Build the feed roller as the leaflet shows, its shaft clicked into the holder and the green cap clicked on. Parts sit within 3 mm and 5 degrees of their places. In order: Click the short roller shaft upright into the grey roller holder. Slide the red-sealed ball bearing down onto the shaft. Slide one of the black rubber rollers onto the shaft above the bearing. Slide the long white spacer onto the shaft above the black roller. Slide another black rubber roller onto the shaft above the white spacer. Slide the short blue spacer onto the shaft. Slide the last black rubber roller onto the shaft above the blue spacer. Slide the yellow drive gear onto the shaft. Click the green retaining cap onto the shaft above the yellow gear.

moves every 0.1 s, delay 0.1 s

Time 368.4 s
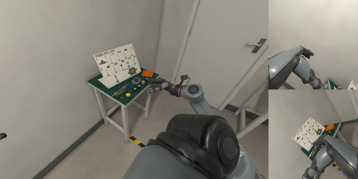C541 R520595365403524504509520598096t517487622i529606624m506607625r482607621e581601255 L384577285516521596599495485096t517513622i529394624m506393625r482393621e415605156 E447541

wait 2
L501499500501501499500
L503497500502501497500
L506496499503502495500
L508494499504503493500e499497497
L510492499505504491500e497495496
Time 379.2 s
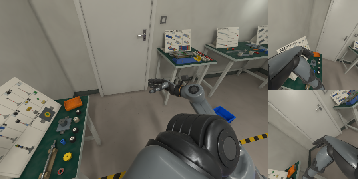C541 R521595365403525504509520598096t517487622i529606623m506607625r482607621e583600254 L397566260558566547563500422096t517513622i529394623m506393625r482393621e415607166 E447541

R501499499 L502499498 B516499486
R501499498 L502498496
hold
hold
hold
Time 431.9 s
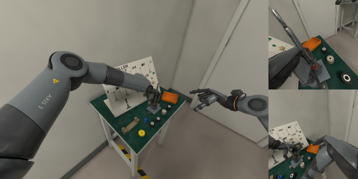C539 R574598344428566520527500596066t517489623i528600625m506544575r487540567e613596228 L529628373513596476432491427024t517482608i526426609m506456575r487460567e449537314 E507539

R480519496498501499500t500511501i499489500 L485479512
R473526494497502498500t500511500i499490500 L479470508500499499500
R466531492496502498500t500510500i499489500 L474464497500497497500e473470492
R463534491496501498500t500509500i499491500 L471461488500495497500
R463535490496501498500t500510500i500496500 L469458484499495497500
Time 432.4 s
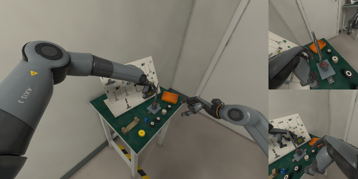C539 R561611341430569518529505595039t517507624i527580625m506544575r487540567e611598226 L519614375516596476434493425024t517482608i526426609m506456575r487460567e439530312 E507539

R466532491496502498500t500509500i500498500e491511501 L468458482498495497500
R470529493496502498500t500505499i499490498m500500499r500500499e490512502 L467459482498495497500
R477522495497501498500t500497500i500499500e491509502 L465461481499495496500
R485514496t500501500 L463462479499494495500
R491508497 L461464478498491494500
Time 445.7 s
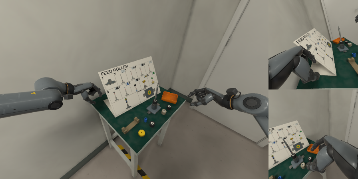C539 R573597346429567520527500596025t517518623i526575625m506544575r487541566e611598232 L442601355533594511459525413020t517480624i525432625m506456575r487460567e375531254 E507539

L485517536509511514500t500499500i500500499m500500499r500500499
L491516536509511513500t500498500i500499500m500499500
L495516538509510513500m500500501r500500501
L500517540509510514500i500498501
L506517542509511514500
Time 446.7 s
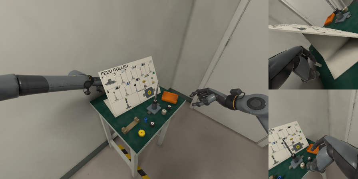C539 R574597345428567520527500596025t517518623i526575625m506544575r487541566e611598230 L442618397496594535419518444017t517477624i526430625m506456575r487460567e391540292 E507539

L506504514504503505500
L502501507502502502500
L501500502
hold
hold
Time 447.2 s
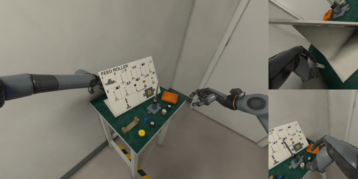C539 R574597345428567520527500596025t517518623i526575625m506544575r487541566e611598230 L445620402493592539416515448017t517477624i526430625m506456575r487460567e396543297 E507539

hold
hold
L500501501501499501500
L501503504503499502500
L502504507506499502500e500510502
L505506508508499502500e495522498
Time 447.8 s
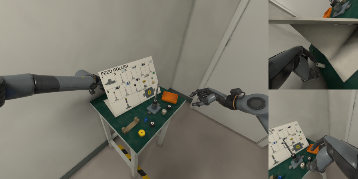C539 R574597345428567520527500596025t517518623i526575625m506544575r487541566e611598230 L445620404491590542416515448017t517477624i526430625m506456575r487460567e397542298 E507539

L507508507508500502500e494532498
Re500500499 L506507508508500502500e495536496
L501505507507499502500e496531496
R500500500 L501504504505499501500e498521497
hold
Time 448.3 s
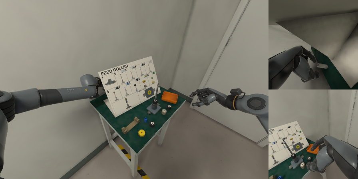C539 R574597345428567520527500596025t517518623i526575625m506544575r487541566e611598230 L447623408486584553416518449017t517477624i526430625m506456575r487460567e395556296 E507539

L500500501
hold
hold
L503505503
L506510506
L507514507
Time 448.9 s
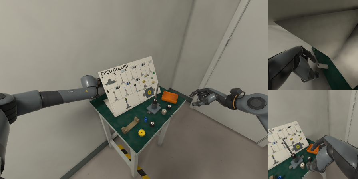C539 R574597345428567520527500596025t517518623i526575625m506544575r487541566e611598230 L448624409486583554416519449017t517477624i526430625m506456575r487460567e396559297 E507539

L504515507t500497500i500504500
L501516505t500495500i500506500
L500513504t500495500i500506500
L500507502t500495500i500506500
Lt500496500i500506500
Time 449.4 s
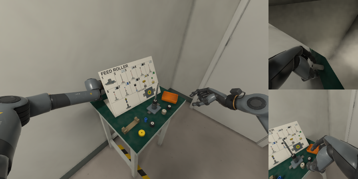C539 R574597345428567520527500596025t517518623i526575625m506544575r487541566e611598230 L450632412486583554416519449011t517473624i525435625m506456575r487460567e400565299 E507539

Lt500496500i500506500
Lt500496500i500507500
L499500500t500498499i500504498
Lt501494498i500507497m500500498r500500498
Lt501490497i499509496m500500497r500500497
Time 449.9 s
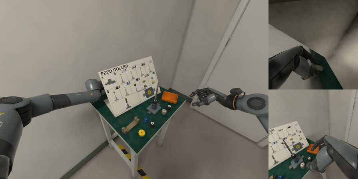C539 R574597345428567520527500596025t517518623i526575625m506544575r487541566e611598230 L449633412486583554416519449005t516470624i525441626m506456575r487460567e400565299 E507539

L500500500t502488497i499509497
Li499510497m500500497r500500497
Lm500500497r500500497
Lm500500497r500500497
Li499510496m500500497r500500497
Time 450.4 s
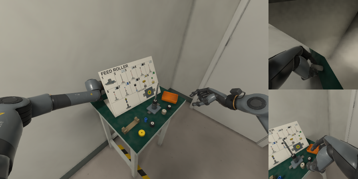C539 R574597345428567520527500596025t517518623i526575625m506544575r487541566e611598230 L449633412486583554416519449003t516468623i524442625m506456571r487460563e400565300 E507539

L500499499
L499495497m500500497r500500497
L497490495
L492485490500499500500m500500497r500499498
L490484485500498500500
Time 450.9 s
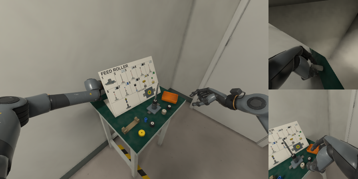C539 R574597345428567520527500596025t517518623i526575625m506544575r487541566e611598230 L449631411486583554416519449003t516468623i524442625m506456566r487460558e399564298 E507539

L490489486500492500500
L492495490500487500500t503490497m500499498r500499499
L490499489500483500500
L487498486500482500500
L485499484500482500500
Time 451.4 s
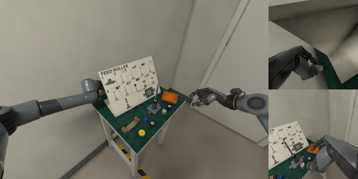C539 R574597345428566520527500596025t517518623i526575625m506544575r487541566e611598230 L443626404477583550426519435003t516468623i524442625m506455563r487458557e392569291 E507539

L485498484501482500500
L485499484500481500500
L485499484500481500500
L485500484500482500500
L485500484500482500500
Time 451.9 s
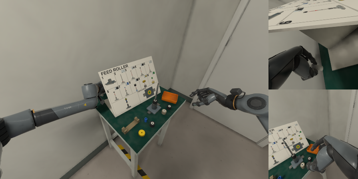C539 R574597345428566520527500596025t517518623i526575625m506544575r487541566e611598230 L435625395462583540453520414004t516469623i524442625m506455563r487458557e388574284 E507539

L486500486500482500500
L489501488500484501500t504489497r500499500
L493501492500487501500
L496502495499490500500
L496504496499495500500e502500502
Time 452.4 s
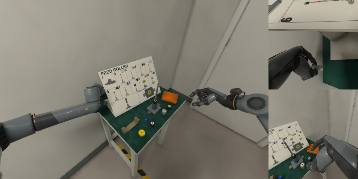C539 R574597345428567520527500596025t517518623i526575625m506544575r487541566e611598230 L428625388452583528480520404004t516469623i524442625m506455563r486457557e388576283 E507539

L495507495e498498498
L496510496
L498513497
L499512499
L500511500
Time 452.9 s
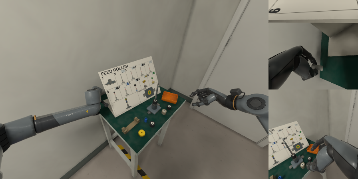C539 R574597345428567520527500596025t517518623i526575625m506544575r487541566e611598230 L426629386450583525485520403004t517469623i524442625m506455563r486457557e388578282 E507539

L500506500
Lt502492498i499507497
Lt501497499i500503499
Lt500501500i500499500
Li500499500
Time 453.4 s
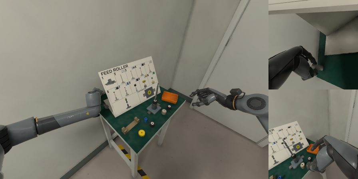C539 R574597345428567520527500596025t517518623i526575625m506544575r487541566e611598230 L426633385450583525484520403004t517469623i525442625m506455563r486457557e388579282 E507539

Lt500502500i500498500
Lt500502500i500498500
Lt501506500i501493500m500500502r500501501
Lt501507500i501491500m500501506r500501505
Lt500505500m500500506r500503507
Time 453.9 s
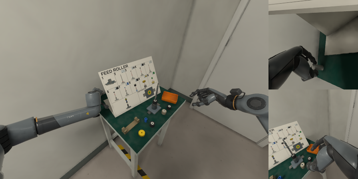C539 R574597345428567520527500596025t517518623i526575625m506544575r487541566e611598230 L426633385450583525484519403010t516472623i525438625m506455563r486457557e388579282 E507539

Lt500502500m500500506r500502507
Lm500500506r500501505
Lr500500503
Lm500501504
Lr500500501
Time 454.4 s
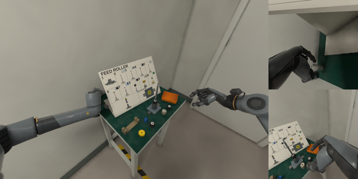C539 R574597345428567520527500596025t517518623i526575625m506544575r487541566e611598230 L426633385450583525484519403018t517477623i526430625m506456573r487460566e388579282 E507539

hold
hold
L505496498
L509491496
L511486492500499500500
L509484489501498498500
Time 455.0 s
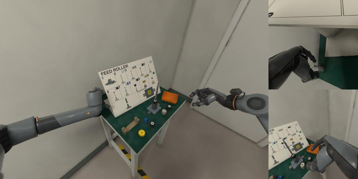C539 R574597345428567520527500596025t517518623i526575625m506544575r487541566e611598230 L428631385451583525484520403017t517477623i526430625m506457575r487460567e388579282 E507539

L505488492501495492500
L500494495502492487500
L497497497502491485500e495498494
L496497498502490484500
L496497498502490483500
